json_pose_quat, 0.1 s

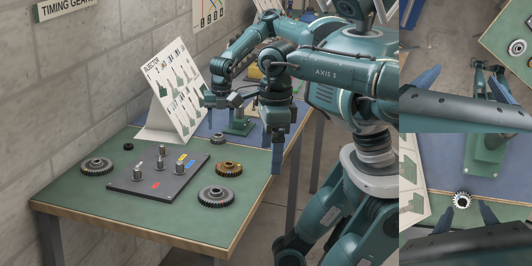R 367 -306 64, -1 0 -100, -100 6 1, 58. L 317 344 287, 0 0 -100, 0 -100 0, 110. Base. Camera 509 1302 789, -4 -91 -42, -100 4 0
{"right": {"position": [0.367, -0.306, 0.064], "rotation": [0.001, 0.687, -0.727, -0.003], "gripper": 0.058}, "left": {"position": [0.317, 0.344, 0.287], "rotation": [0.000, 1.000, 0.000, 0.000], "gripper": 0.110}, "base": [0.000, 0.000, 0.000]}

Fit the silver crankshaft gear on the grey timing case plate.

{"right": {"rotation": [0.000, 0.688, -0.726, -0.004]}}
